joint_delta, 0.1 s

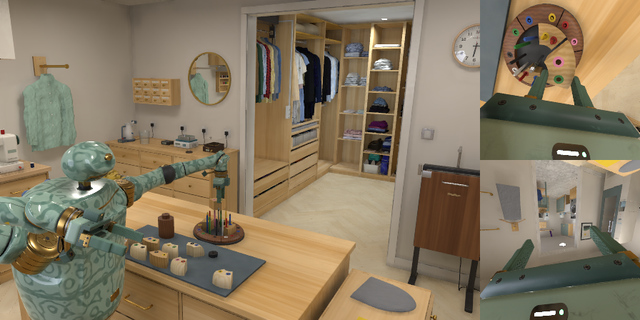R joints 53 140 -21 143 82 -22 57, 401 -354 1296, 96 6 -29, -12 97 -21, 110. L joints 89 82 -68 51 -143 125 99, 370 717 1026, -1 -1 -100, 10 99 -1, 45. Torso joints 312. Base. Camera 768 -1069 1671, -16 96 -23, 99 17 1

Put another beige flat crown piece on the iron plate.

L495501500503503492502488
